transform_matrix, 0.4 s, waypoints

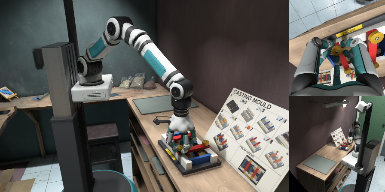R 482 -474 86, 0 0 -100, 88 48 0, 37, tips 0 -27 146, 26 -8 146, 16 22 147, -16 21 147, -26 -9 147. Base. Camera 295 -1234 584, 6 94 -33, 100 -7 -3
matrix: -0.478 0.878 0.000 0.482 0.878 0.478 -0.001 -0.474 -0.001 0.000 -1.000 0.086; gripper: 0.037; thumb: 0.000 -0.027 0.146; index: 0.026 -0.008 0.146; middle: 0.016 0.022 0.147; ring: -0.016 0.021 0.147; little: -0.026 -0.009 0.147
base: 0.000 0.000 0.000

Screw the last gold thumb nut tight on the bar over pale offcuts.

matrix: -0.977 0.214 0.007 0.482 0.214 0.977 0.001 -0.473 -0.006 0.002 -1.000 0.086; gripper: 0.039; index: 0.027 -0.008 0.146; ring: -0.015 0.021 0.146
base: 0.000 0.000 0.001
